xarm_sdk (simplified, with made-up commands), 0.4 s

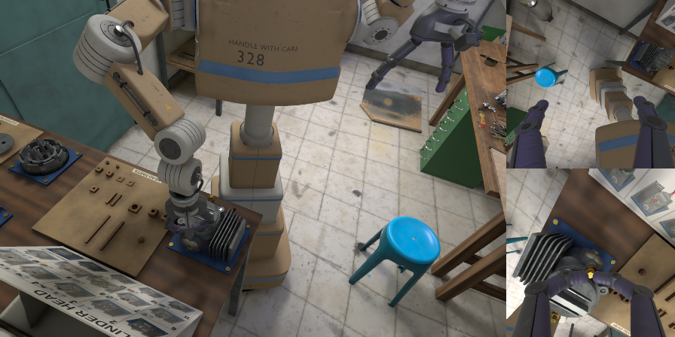R 438 -217 98, -2 4 -100, 11 -99 -4, 5, tips 0 -11 130, 0 10 131. L 345 221 485, 0 0 -100, 0 -100 0, 126, tips 0 75 146, 0 -74 147. Base. Camera 841 -165 790, -66 14 -74, 9 99 10
right.set_servo_cartesian([437.9, -216.6, 98.5, -177.9, 0.7, 6.3])
right.set_gripper_position(32)
right.move_thumb(0.0, -10.9, 130.3)
right.move_index(0.0, 10.4, 131.4)
left.set_servo_cartesian([345.0, 220.7, 485.2, -180.0, 0.1, 0.0])
left.set_gripper_position(850)
left.move_thumb(0.0, 74.5, 146.0)
left.move_index(0.0, -74.1, 146.5)
base.move(0.0, 0.0, 0.0)

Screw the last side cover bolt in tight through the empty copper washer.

right.set_servo_cartesian([438.4, -216.0, 98.7, -177.9, 0.8, -21.7])
right.set_gripper_position(0)
right.move_thumb(0.0, -3.2, 124.3)
right.move_index(0.0, -4.3, 121.6)
left.set_servo_cartesian([345.1, 220.7, 485.2, -179.9, 0.2, 0.0])
